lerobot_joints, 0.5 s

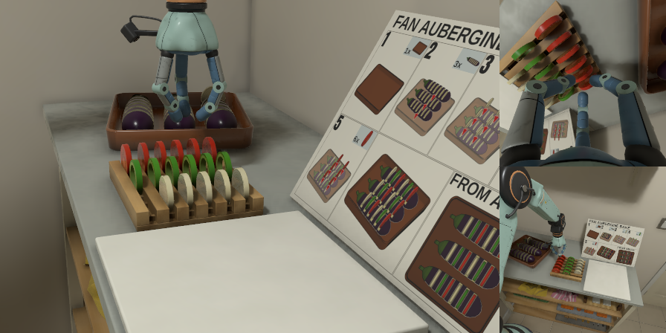R joints 5 30 98 -2 45 -30, 501 -53 105, -1 -3 -100, 90 44 -2, 26, tips 0 -21 146, 18 10 146, -18 11 146. Torso joints 289. Base. Camera 246 -970 346, 34 88 -33, 93 -36 2
{"j1.pos": 4.9, "j2.pos": 29.8, "j3.pos": 98.3, "j4.pos": -1.9, "j5.pos": 45.2, "j6.pos": -29.8, "grip.pos": 18, "thumb_x.pos": 0.0, "thumb_y.pos": -21.3, "thumb_z.pos": 146.2, "index_x.pos": 17.8, "index_y.pos": 10.3, "index_z.pos": 146.1, "middle_x.pos": -17.7, "middle_y.pos": 10.8, "middle_z.pos": 146.2, "t1.pos": 289.2, "forward.pos": 0.0, "left.pos": 0.0, "turn_left.pos": 0.0}

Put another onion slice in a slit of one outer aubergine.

{"j1.pos": 19.9, "j2.pos": 27.2, "j3.pos": 104.2, "j4.pos": 2.4, "j5.pos": 42.3, "j6.pos": -27.5, "grip.pos": 18, "thumb_x.pos": 0.0, "thumb_y.pos": -21.4, "thumb_z.pos": 146.2, "index_x.pos": 18.0, "index_y.pos": 10.3, "index_z.pos": 146.1, "middle_x.pos": -17.9, "middle_y.pos": 10.8, "middle_z.pos": 146.2, "t1.pos": 289.2, "forward.pos": 0.0, "left.pos": 0.0, "turn_left.pos": 0.0}
